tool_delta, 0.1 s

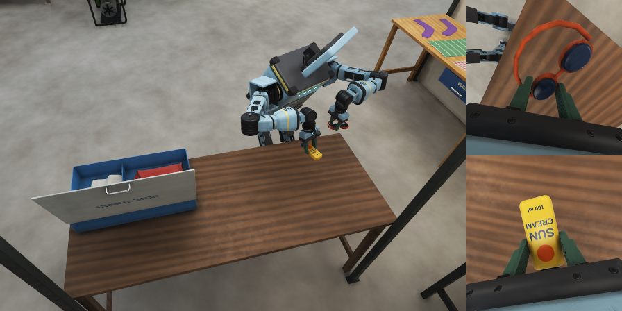R 460 1259 1157, 21 93 -31, -83 0 -56, 50. L 632 1257 1347, 0 100 0, 56 0 -83, 39. Base. Camera 1488, 2 75 66, 100 -3 0

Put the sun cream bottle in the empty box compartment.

R500501499500500500496 L500499500500500500496 B499496499
